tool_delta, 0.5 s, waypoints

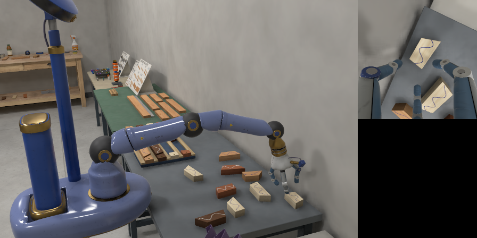R 419 738 1307, 26 97 3, -93 26 -25, 72, tips 0 -44 147, 38 22 147, -39 22 147. Base. Camera 807, -1 32 95, 100 3 0

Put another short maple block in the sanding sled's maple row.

R499500500500500500501t500500500i500500500m500500500 B500461500
